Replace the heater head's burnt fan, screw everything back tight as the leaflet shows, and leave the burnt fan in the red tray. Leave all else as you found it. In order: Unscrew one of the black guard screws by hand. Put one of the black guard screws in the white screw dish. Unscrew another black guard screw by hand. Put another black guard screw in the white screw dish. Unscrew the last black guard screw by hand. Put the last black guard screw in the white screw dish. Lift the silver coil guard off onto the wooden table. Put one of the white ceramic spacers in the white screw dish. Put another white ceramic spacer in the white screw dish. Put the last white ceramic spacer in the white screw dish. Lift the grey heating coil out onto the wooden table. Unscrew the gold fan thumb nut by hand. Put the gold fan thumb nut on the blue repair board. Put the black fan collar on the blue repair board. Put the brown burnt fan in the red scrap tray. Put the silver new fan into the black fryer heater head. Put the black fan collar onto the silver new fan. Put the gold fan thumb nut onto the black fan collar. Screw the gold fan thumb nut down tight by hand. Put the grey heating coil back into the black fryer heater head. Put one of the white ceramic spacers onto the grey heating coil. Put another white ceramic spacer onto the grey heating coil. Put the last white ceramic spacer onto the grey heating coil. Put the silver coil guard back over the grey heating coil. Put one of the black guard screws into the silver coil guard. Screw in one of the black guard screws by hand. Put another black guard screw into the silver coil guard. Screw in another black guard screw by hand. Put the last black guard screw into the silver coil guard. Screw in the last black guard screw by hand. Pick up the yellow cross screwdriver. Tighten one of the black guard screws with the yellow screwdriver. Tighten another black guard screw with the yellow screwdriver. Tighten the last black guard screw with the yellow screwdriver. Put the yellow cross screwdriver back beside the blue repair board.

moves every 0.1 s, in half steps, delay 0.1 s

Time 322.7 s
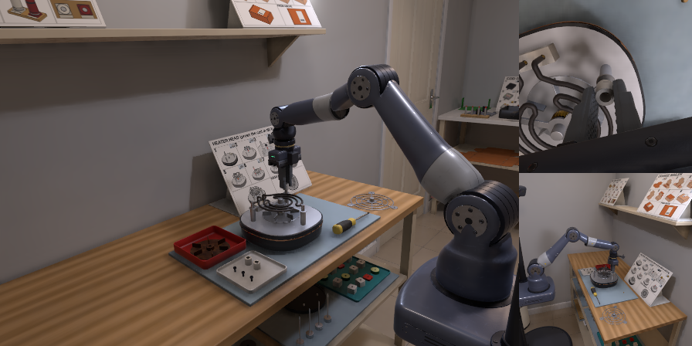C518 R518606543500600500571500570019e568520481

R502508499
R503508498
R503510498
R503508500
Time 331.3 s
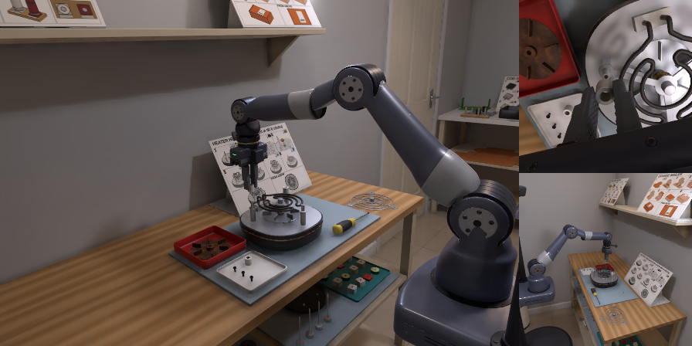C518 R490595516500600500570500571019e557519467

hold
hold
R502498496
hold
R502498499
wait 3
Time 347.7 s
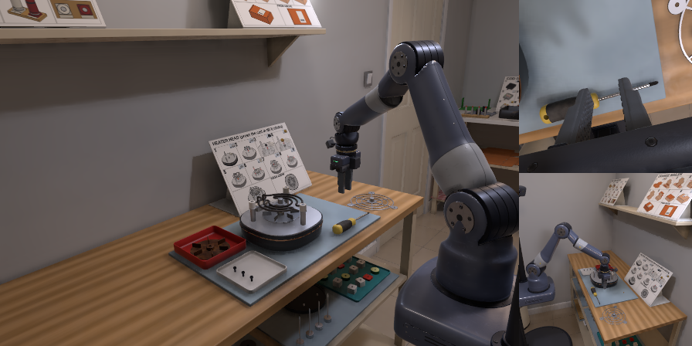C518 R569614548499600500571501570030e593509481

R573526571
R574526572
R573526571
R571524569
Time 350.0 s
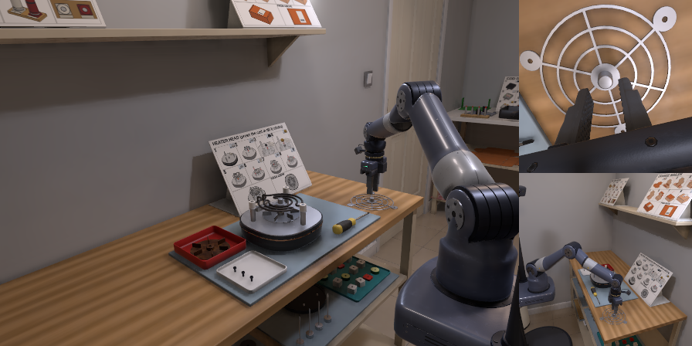C518 R601631581500600499571500571030e606533505

R500536497
R502526499
R500516497
hold
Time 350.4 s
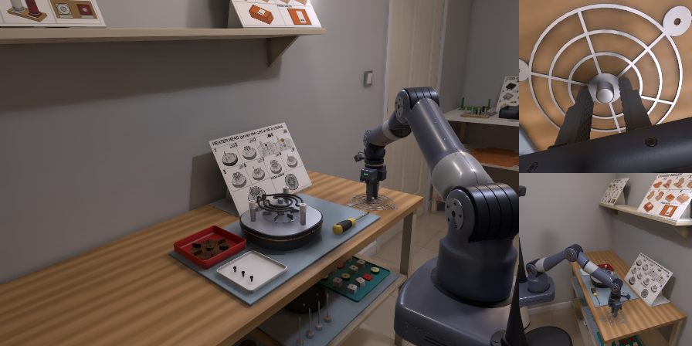C518 R601638581499600499571502571030e606537508

hold
R500498497500500500470
hold
hold
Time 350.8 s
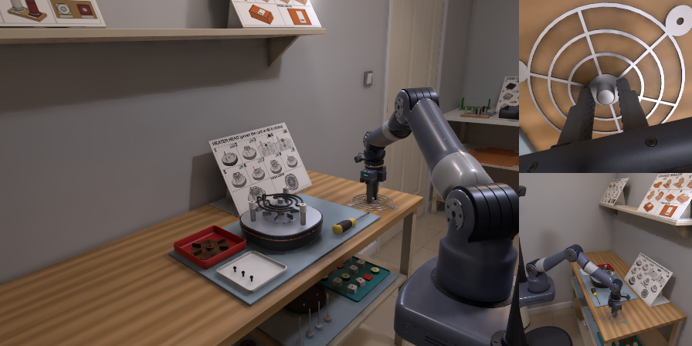C518 R601639581499600499571502571022e606538508

hold
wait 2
R500492500
R499482498
R494472495
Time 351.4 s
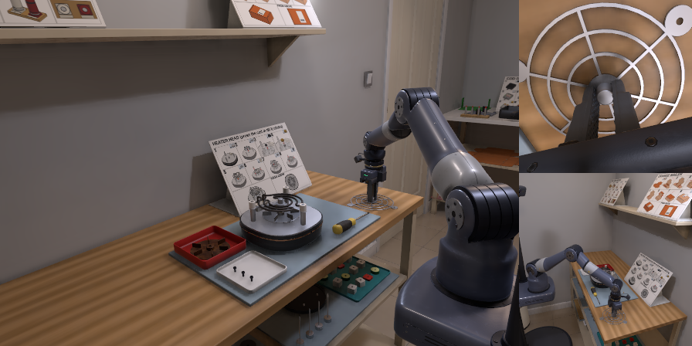C518 R601639581499600498571502571017e606538508

R486464488
R472454479
R457448470
R440450460
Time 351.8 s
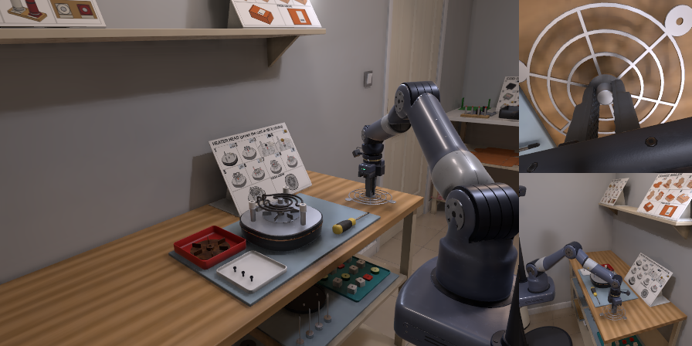C518 R598631578499600499571502570017e604532505

R428452451
R422454446
R419454445
R419454445501500502500
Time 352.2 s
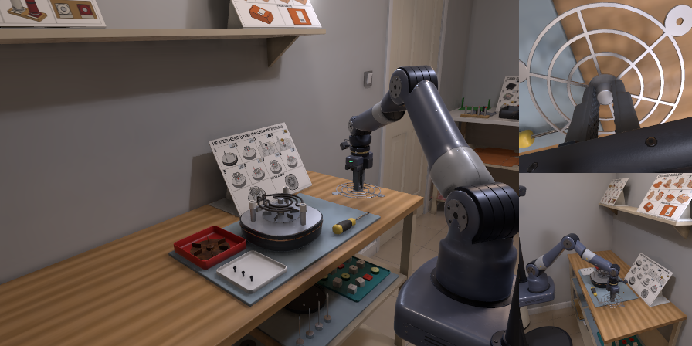C518 R583621569500600499571501571017e597522496

R419454445
R419454445500500500500
R418454444
R418456444
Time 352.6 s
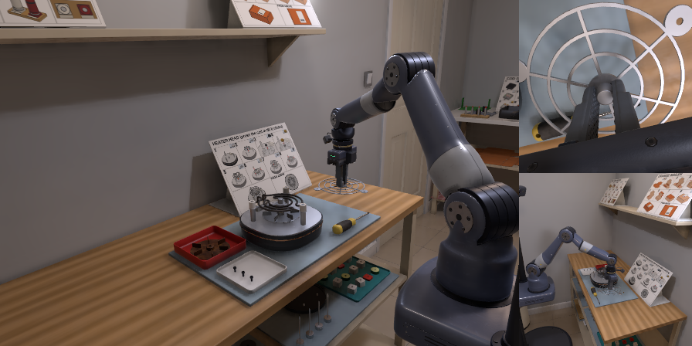C518 R565611557500600500571500570017e590514486

R418462444
R415468443
R414474442
R414480442
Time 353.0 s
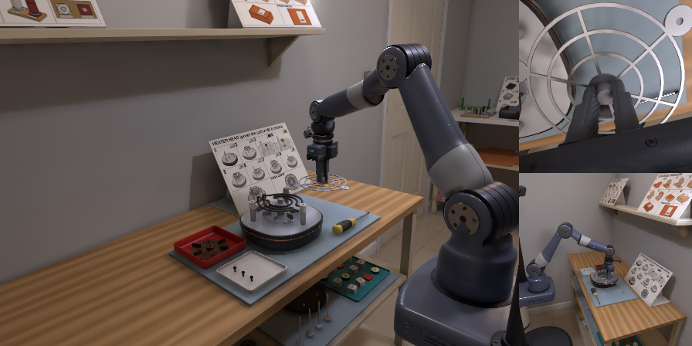C518 R546603544500600500571500570017e584509477

R413486440
R413490440
R414490442
R426492451
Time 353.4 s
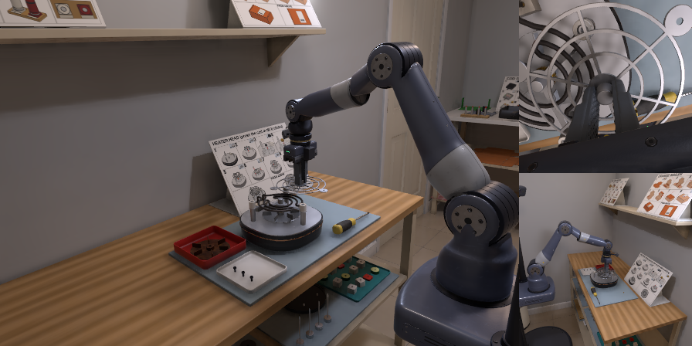C518 R527600531500600500571500570017e576508471

R441494461
R458494471
R476494481501500502500
R490496490
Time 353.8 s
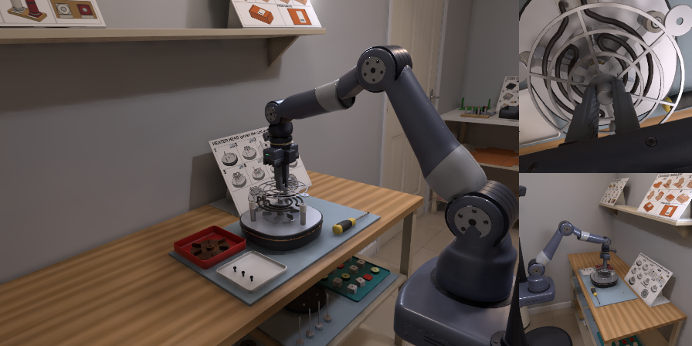C518 R513599522500600500571500570017e570510467

hold
hold
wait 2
R504498502
R506498501
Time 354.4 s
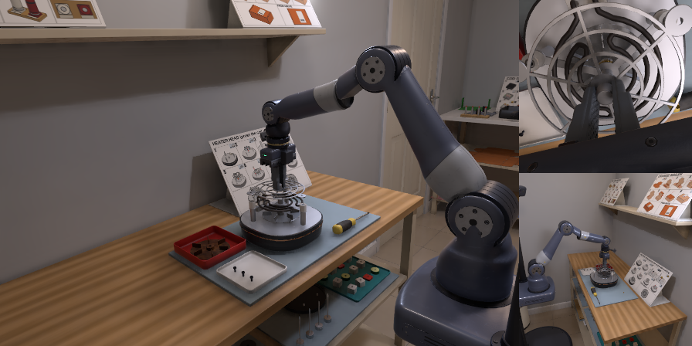C518 R511599521500600500571500570017e569510467

hold
hold
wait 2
R502502499499500498500
R503506498
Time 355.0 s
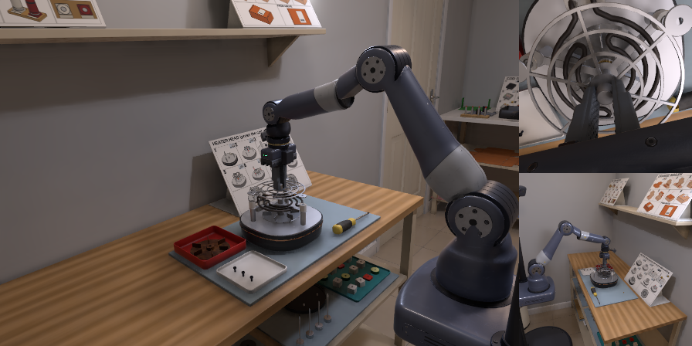C518 R512599521500600500571500570017e570509467

R503510498497500500500
R503510498
R502508499
R502508499
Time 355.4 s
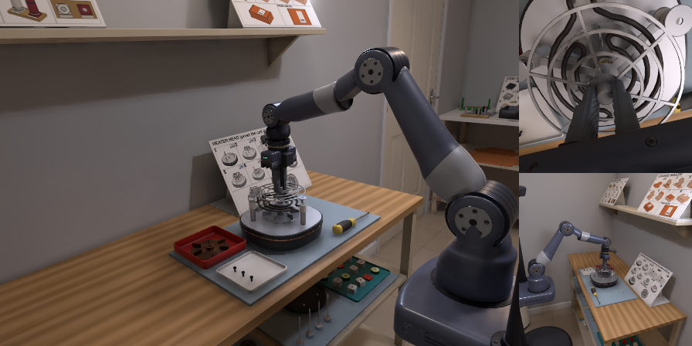C518 R512601521501600499571501570017e569510468

R502508499
R504508499
R503508500
R502508499
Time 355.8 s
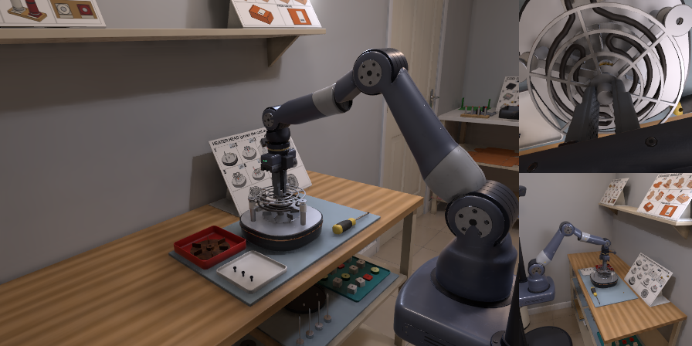C518 R512603521501600498571501570017e568511468

R502506499
R502504499
R503504500
R504504499
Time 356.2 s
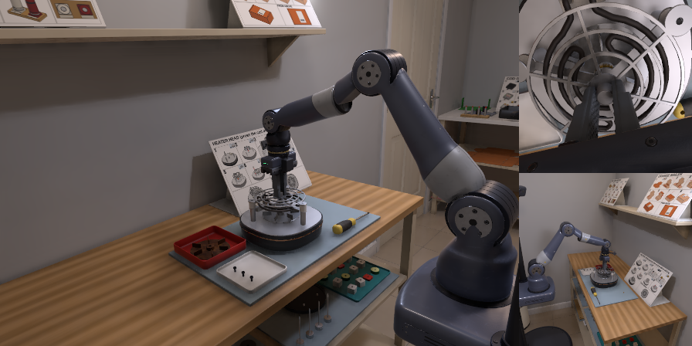C518 R512605521500600499571501570017e568512469

R502498499
hold
hold
R504498499
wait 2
R502498499500500500512
hold
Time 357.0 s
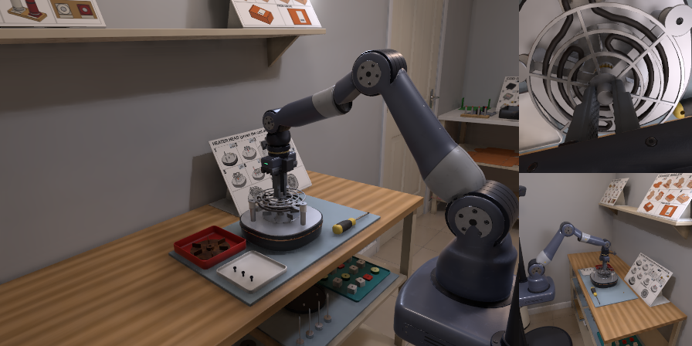C518 R512605521500600499571501570017e568511469

hold
hold
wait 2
R503492500
R503484498
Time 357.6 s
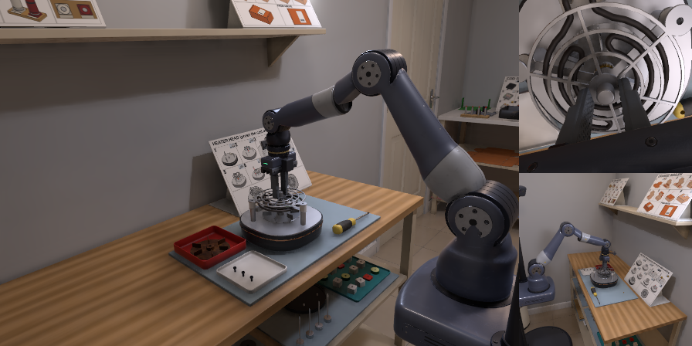C518 R512605521501600499571501570029e568512469

R502474496
R498468491
R494468475
R488474457500500500489
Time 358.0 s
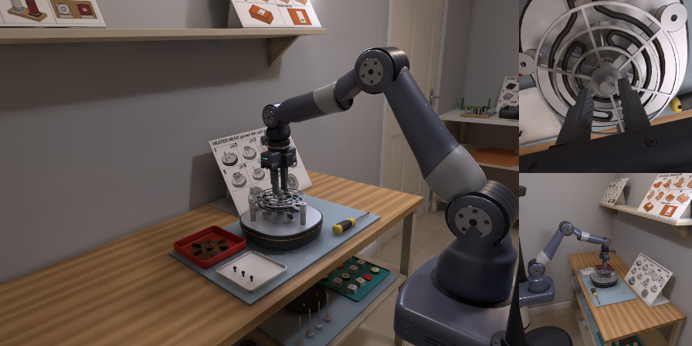C518 R512600520501600499571501570029e569510467

R479486436
R475500419
R469510408
R469518401
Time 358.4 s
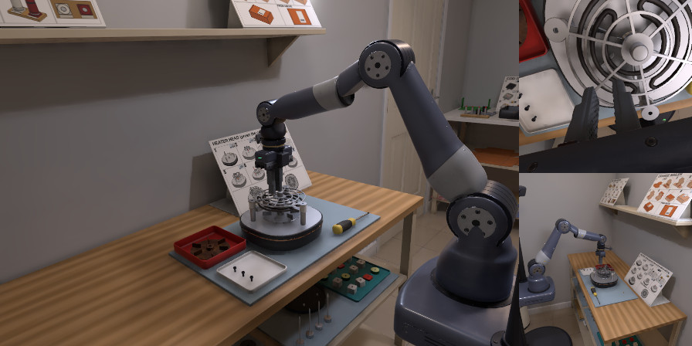C518 R507597507501600499571500570018e569506460

R467526402
R467534402
R471542407
R472548409501498502500
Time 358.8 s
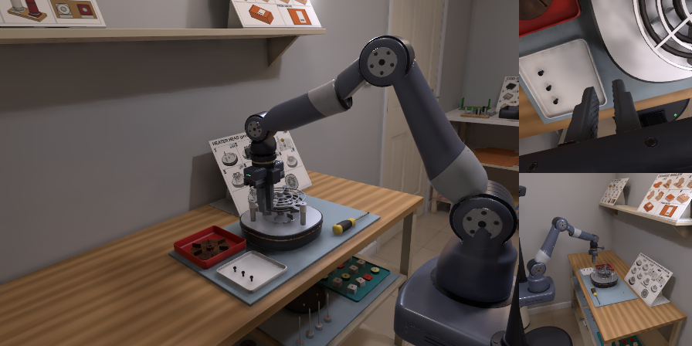C518 R500603486501600499571500570018e566505451

R473552413
R473554418
R476548428
R481538442
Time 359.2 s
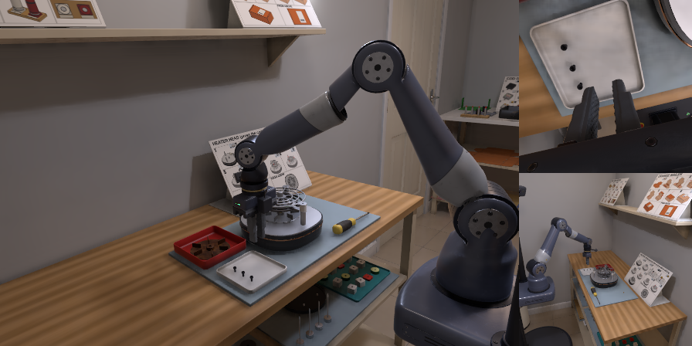C518 R493615467501600500570499571018e559507445

R487526460
R492516473
R498506487
hold
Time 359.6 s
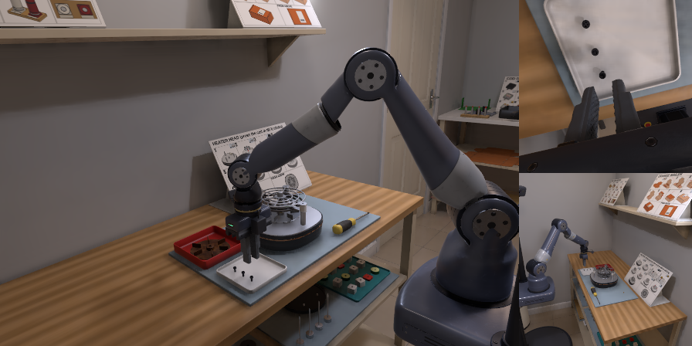C518 R490621457501600500571499571018e555510441

hold
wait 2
R503506500
R501514502
R501526502
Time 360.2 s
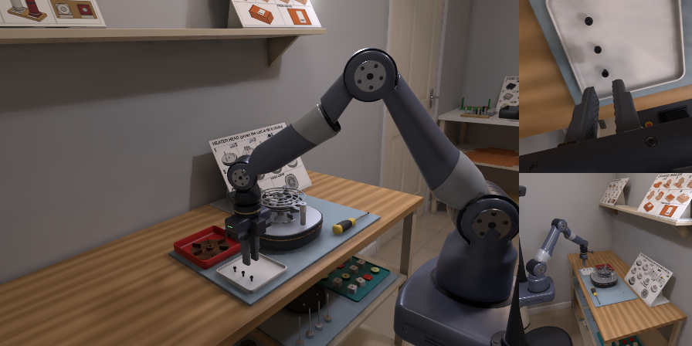C518 R490622456501600500570500571018e554510441

R502534503
R502538503
R503534500
R502524499
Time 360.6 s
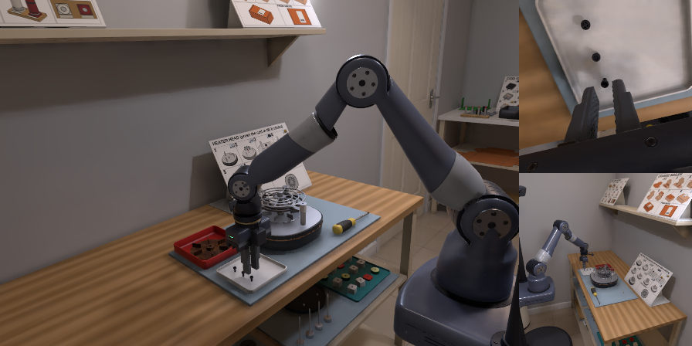C518 R490630457501600500570500571018e551514442

R503516500
hold
R503500500
R502498499500500500482
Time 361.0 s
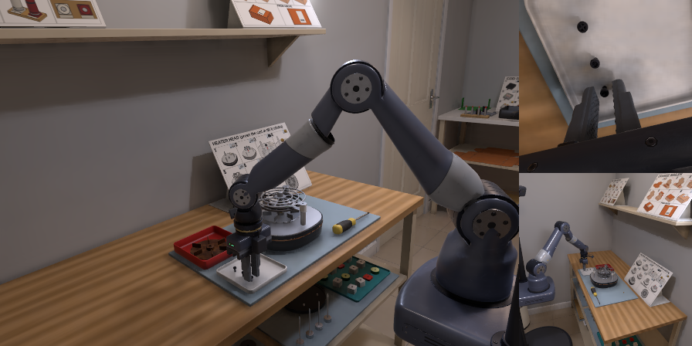C518 R490634457501600500570500571018e549516443

hold
hold
hold
hold
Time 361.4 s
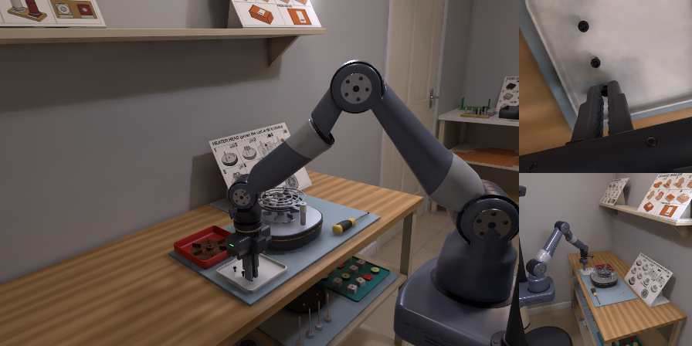C518 R490634456501600500570499571008e549516442

hold
R503492500
R504484502
R505472506501494502500
R508462514501486502500
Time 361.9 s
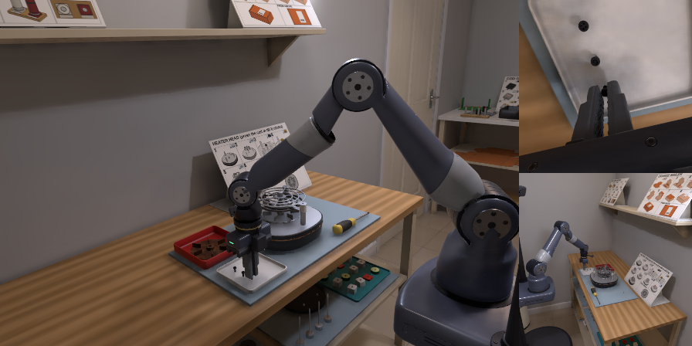C518 R490631457501600500570500571008e549515442

R512450529500472500500
R515442544500458500500
R521438559500440500500
R527438570502426499500
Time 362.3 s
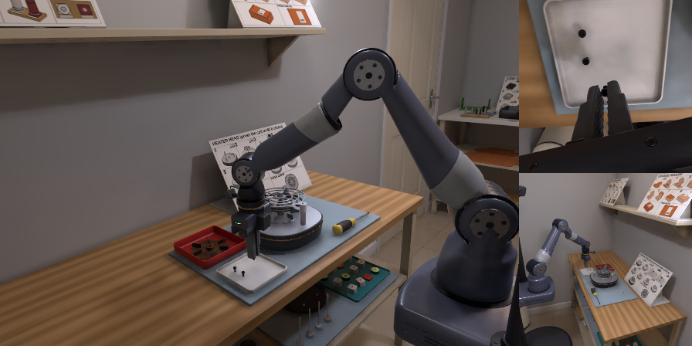C518 R492620464500600500549500587008e555510444

R529438578502418499500
R529438583502414499500
R532442586502414499500
R531446589502414499500
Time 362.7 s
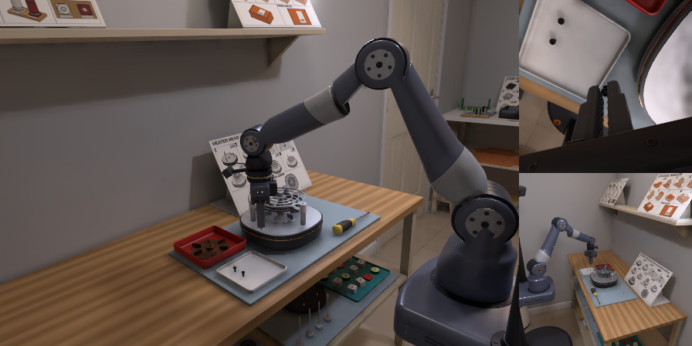C518 R498607481500600500489500599008e563506449

R531454589502414499500
R533462590502414499500
R533474595502414499500
R533484598502414499500
